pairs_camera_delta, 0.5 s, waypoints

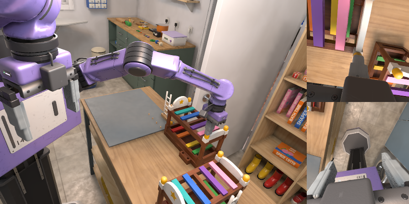R -195 29 381, -9 84 54, -49 43 -75, 94. L 239 129 873, -8 84 54, 52 50 -70, 0. Base. Camera 793, 10 -84 -54

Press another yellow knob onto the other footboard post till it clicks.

R: position x=+3 y=+1 z=+1 rotation rx=+0.0 ry=-0.1 rz=+0.1 | L: position x=+1 y=-1 z=+0 rotation rx=+0.5 ry=-0.2 rz=+0.0 | base forward=+0 left=+0 turn_left=+0.0
